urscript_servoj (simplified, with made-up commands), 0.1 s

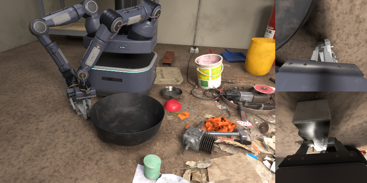R joints 38 93 -2 95 -54 -34 -39, 379 -162 34, 42 49 -76, -76 65 0, 81. L joints -21 102 6 63 -51 32 -80, 433 -88 63, 0 0 -100, 54 -84 0, 16. Torso joints 25. Camera 1341 425 695, -86 -20 -46, -23 97 1
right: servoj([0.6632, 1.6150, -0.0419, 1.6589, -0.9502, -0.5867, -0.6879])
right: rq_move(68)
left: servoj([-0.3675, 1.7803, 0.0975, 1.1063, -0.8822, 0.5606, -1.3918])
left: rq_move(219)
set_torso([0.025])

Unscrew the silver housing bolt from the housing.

right: servoj([0.6651, 1.6166, -0.0399, 1.6523, -0.9607, -0.5770, -0.6785])
right: rq_move(90)
left: servoj([-0.4155, 1.7768, 0.0279, 1.1052, -0.7445, 0.5270, -0.9904])
left: rq_move(255)
